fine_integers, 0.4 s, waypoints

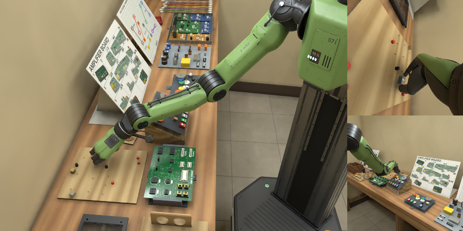R 702 -396 27, 18 -58 -79, 95 30 0, 16, tips 15 25 124, 15 69 126, 6 44 74, -10 40 66. Base. Camera 985 414 894, -46 -61 -64, -79 62 -2
70186,-39577,2700,15223,20702,-5170,1626,1463,2504,12440,1529,6904,12551,635,4358,7404,-981,4044,6571,0,0,0

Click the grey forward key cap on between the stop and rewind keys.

70229,-39579,2358,15194,20593,-5272,747,1519,3127,12342,1536,6336,12461,627,4369,7330,-979,4049,6496,6,0,-4
